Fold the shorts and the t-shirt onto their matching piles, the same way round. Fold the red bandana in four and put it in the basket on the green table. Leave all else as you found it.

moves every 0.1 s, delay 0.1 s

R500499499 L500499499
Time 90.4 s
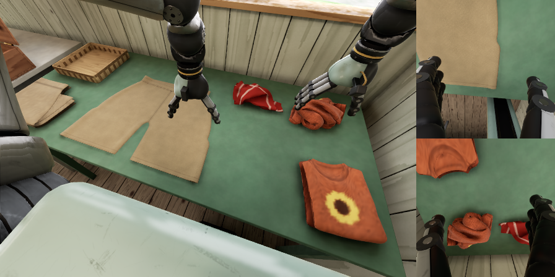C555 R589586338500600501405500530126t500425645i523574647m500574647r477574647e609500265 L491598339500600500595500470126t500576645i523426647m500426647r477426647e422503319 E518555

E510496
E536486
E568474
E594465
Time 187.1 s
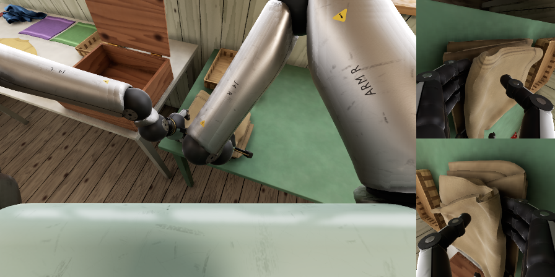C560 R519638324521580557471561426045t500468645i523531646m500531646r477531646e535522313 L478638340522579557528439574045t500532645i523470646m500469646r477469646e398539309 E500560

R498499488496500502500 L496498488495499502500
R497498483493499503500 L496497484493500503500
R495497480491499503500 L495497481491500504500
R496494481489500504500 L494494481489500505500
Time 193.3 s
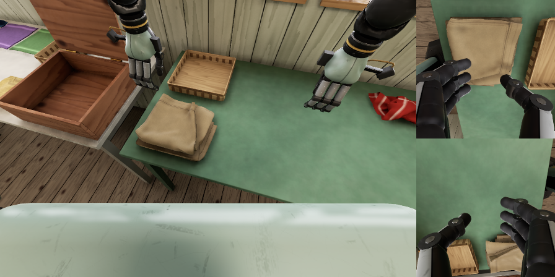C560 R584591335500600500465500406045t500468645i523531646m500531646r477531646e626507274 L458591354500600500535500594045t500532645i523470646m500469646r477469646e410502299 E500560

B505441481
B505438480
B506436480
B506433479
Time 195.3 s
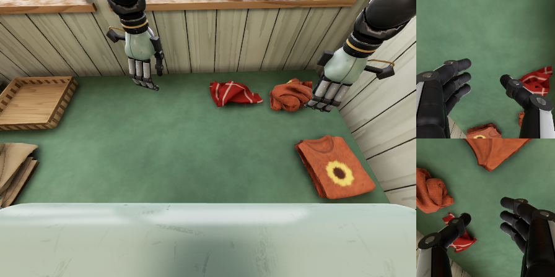C560 R583591335499600500465500406045t500468645i523531646m500531646r477531646e622507274 L458591354499600500535501594045t500532645i523470646m500469646r477469646e406502298 E500560

B505455486
B504460487
B503464488
B503469490
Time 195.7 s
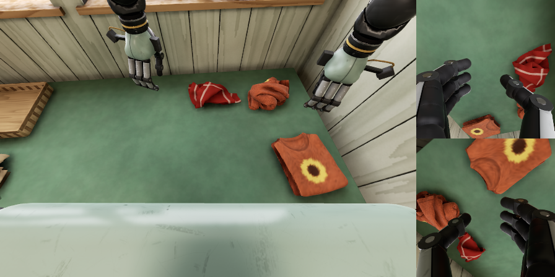C560 R583591335499600500465500406045t500468645i523531646m500531646r477531646e625507274 L458591354499600500535501594045t500532645i523470646m500469646r477469646e408502299 E500560

B503474492
B502479494
B501484495
B501490497
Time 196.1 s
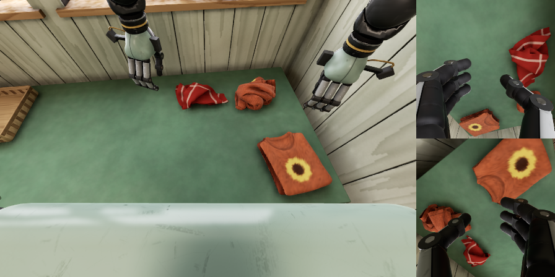C560 R583591335499600500465500406045t500468645i523531646m500531646r477531646e624507274 L458591354499600500535501594045t500532645i523470646m500469646r477469646e408502299 E500560

hold
hold
hold
hold
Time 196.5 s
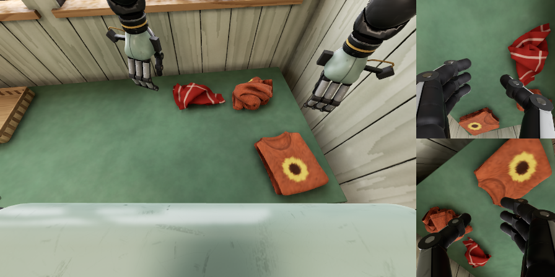C560 R583591335500600500465500406045t500468645i523531646m500531646r477531646e625507274 L458591354500600500535500594045t500532645i523470646m500469646r477469646e409502299 E500560

hold
hold
E493490
E482470
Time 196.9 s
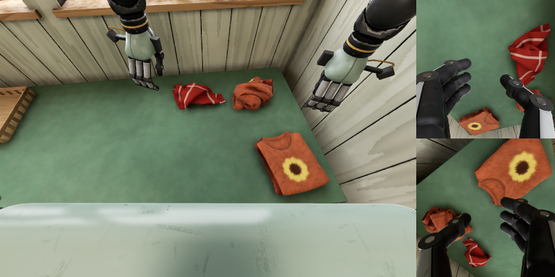C560 R583591335499600500465500406045t500468645i523531646m500531646r477531646e625507274 L458591354499600500535500594045t500532645i523470646m500469646r477469646e409502299 E500560

E472454
E473455
hold
hold
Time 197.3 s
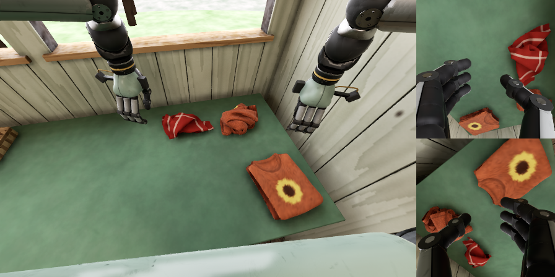C550 R572594341499600500475500403045t500468645i523531646m500531646r477531646e620511284 L446594347500600500525500597045t500532645i523470646m500469646r477469646e403505287 E494550

hold
hold
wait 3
R497500504t500496500i500503500m500504500r500504500
R495501510500499500500t500493500i500507500m500507500r500507500
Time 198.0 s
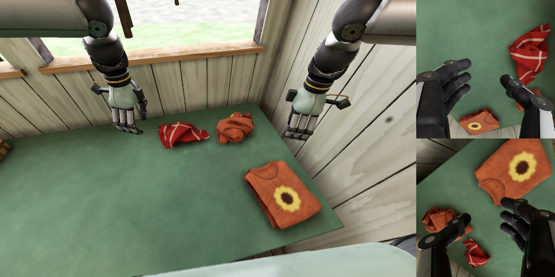C549 R570595342499600500476500403045t500468645i523531646m500531646r477531646e619511286 L444595346500600500523500597045t500532645i523470646m500469646r477469646e402506285 E493549

R493503517t500490500i500510500m500510500r500510500
R491505522500498500500t500488500i500512500m500512500r500512500
R489506526t500487500i500512500m500512500r500512500
R489507528500498500500t500487500i500512500m500512500r500512500
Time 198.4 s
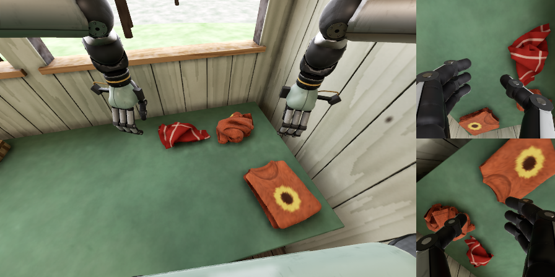C549 R568596349499600500478500402062t500460645i523540646m500540647r477540646e614511292 L444595346500600500523500597045t500532645i523470646m500469646r477469646e402506285 E493549

R489509529501498500500t500489500i500510500m500510500r500510500
R490510528501498500500r500506500e474501521
R490510528501498500500
R491510528501497500500
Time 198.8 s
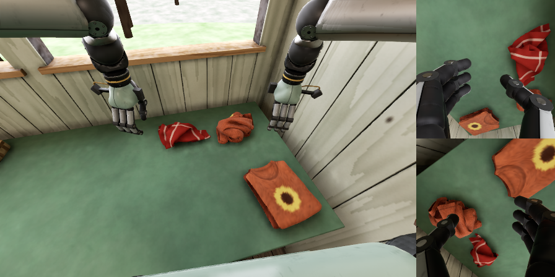C549 R563601362499600500481499402087t500447645i523552646m500552647r477552647e604511301 L444595345500600500523500597045t500532645i523470646m500469646r477469646e402506285 E493549

R492512527500497500500
R493513527500497499500
R493515526501497500500
R493516525501497500500e478521520
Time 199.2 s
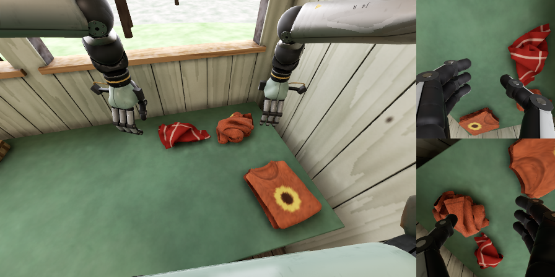C549 R560606374500600499485499401090t500446645i523553646m500553647r477552647e593514309 L444595345500600500523500597045t500532645i523470646m500469646r477469646e402505285 E493549

R493517524501497500500
R493518524501496500500
R494517522501496500500
R495515517e479523514
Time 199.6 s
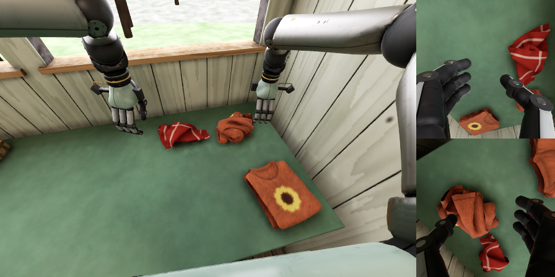C549 R557613384500600499490499401090t500445645i523553646m500553647r477552647e583522317 L444595345500600500523500597045t500532645i523470646m500469646r477469646e402505285 E493549

R497511512501499500500e484520511
R498507507501498500500
R499502502
hold
